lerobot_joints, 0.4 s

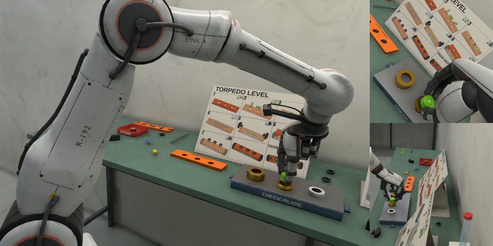R joints 19 18 91 20 65 -93, 672 -80 878, 0 -1 -100, 78 63 -1, 24, tips 21 43 177, 34 89 177, 9 89 178, -14 61 79, -32 60 72. Torso joints 324. Base. Camera 13 -413 1205, 60 75 -28, 79 -62 5
{"j1.pos": 18.8, "j2.pos": 18.4, "j3.pos": 90.6, "j4.pos": 19.9, "j5.pos": 64.9, "j6.pos": -93.2, "grip.pos": 18, "thumb_x.pos": 20.6, "thumb_y.pos": 43.5, "thumb_z.pos": 176.5, "index_x.pos": 33.9, "index_y.pos": 89.1, "index_z.pos": 177.5, "middle_x.pos": 9.1, "middle_y.pos": 88.7, "middle_z.pos": 177.7, "ring_x.pos": -14.0, "ring_y.pos": 61.0, "ring_z.pos": 78.9, "little_x.pos": -31.5, "little_y.pos": 59.9, "little_z.pos": 71.8, "t1.pos": 323.9, "forward.pos": 0.0, "left.pos": 0.0, "turn_left.pos": 0.0}

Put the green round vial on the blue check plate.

{"j1.pos": 18.8, "j2.pos": 18.5, "j3.pos": 91.6, "j4.pos": 20.8, "j5.pos": 63.8, "j6.pos": -93.7, "grip.pos": 6, "thumb_x.pos": 20.7, "thumb_y.pos": 51.2, "thumb_z.pos": 174.6, "index_x.pos": 33.3, "index_y.pos": 86.4, "index_z.pos": 176.1, "middle_x.pos": 9.0, "middle_y.pos": 83.9, "middle_z.pos": 175.9, "ring_x.pos": -14.2, "ring_y.pos": 61.3, "ring_z.pos": 78.7, "little_x.pos": -31.0, "little_y.pos": 59.9, "little_z.pos": 71.9, "t1.pos": 323.9, "forward.pos": 0.0, "left.pos": 0.0, "turn_left.pos": 0.0}
